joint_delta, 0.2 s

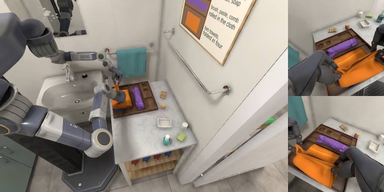R joints 9 47 -93 90 22 -65 94, 394 134 118, -19 38 -91, 98 7 -18, 0, tips 16 38 126, 16 55 126, 7 45 63, -10 43 56, -22 42 51. L joints 98 49 -102 98 68 -59 5, 398 290 119, -20 -38 -90, -98 7 18, 0, tips 15 -35 125, 18 -53 126, 7 -45 63, -10 -43 56, -22 -42 51. Torso joints 700. Base. Camera 429 -530 850, 15 66 -74, 97 -23 -1

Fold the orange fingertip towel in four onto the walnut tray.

R494500510460529528475500t500518494i503484494m500499500r500500500l501499500 L456496514459498496507500t501487495i501512495m500500500r500500500l501500501 B500500500
